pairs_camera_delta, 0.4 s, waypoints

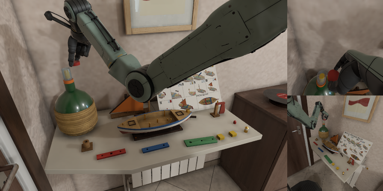R -316 -160 775, -35 83 43, 2 -45 89, 26, tips 20 24 149, 20 85 150, 8 54 76, -14 51 67. Camera 569, -3 -89 -46

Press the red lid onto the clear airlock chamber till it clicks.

position x=-42 y=+6 z=+5 rotation rx=+0.1 ry=+1.2 rz=+0.3 grip=-15 thumb thumb_x=+1 thumb_y=+16 thumb_z=-3 index index_x=+3 index_y=-14 index_z=-3 middle middle_x=+0 middle_y=-1 middle_z=+1 ring ring_x=+0 ring_y=+0 ring_z=+0
